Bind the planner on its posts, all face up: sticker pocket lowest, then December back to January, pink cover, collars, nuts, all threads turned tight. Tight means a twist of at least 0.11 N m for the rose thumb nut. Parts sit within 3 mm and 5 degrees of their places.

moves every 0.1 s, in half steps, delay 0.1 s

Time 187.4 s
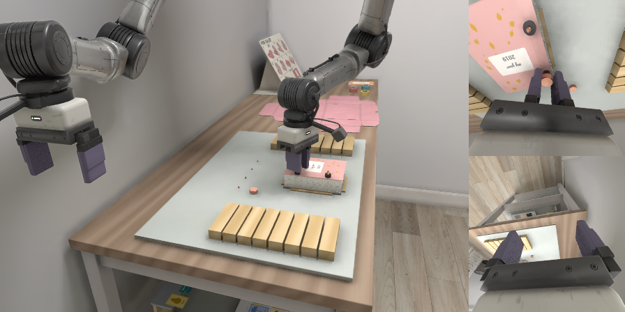C524 R433558373500600500407500536094e439523454 L535598447500600499426500432020e592534503

hold
hold
L500504500500530500504
L500504500500562500500e546520453
L499504498500586500500
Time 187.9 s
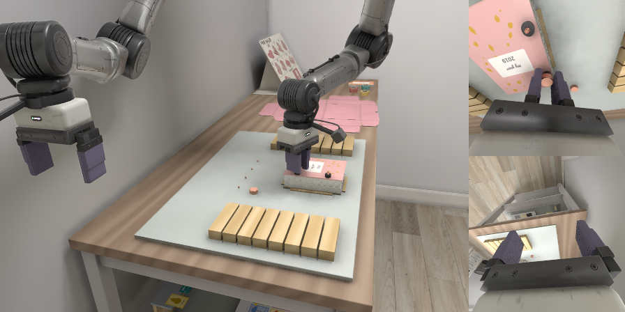C524 R433558374500600500407500536094e439523454 L535598447500600500421500439020e594535501

L499504498500598500500
L499504498500602500500
L500506500500604500500e551518408
L500506500499606498500
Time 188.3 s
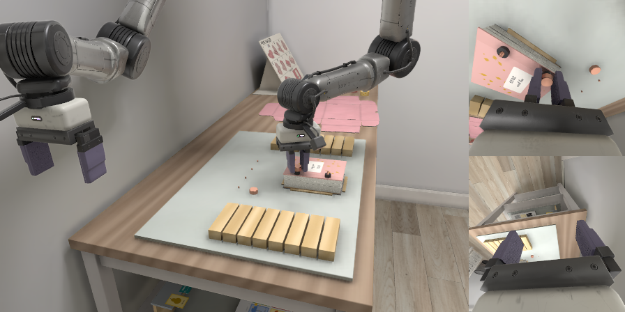C524 R433558374500600500407500536094e439523454 L535598447500600500400500503020e606540486

L500506500499606498500
L500506500500606500500
L500506500500606500500
L500506500499604498500
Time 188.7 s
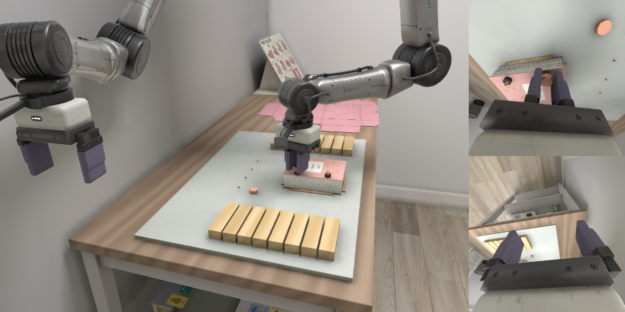C524 R433558373500600500407500536094e439523454 L535598447500600500432500574020e614542466

L500506500499604498500
L500506500499604498500
L500506500499606498500
L500506500500606500500
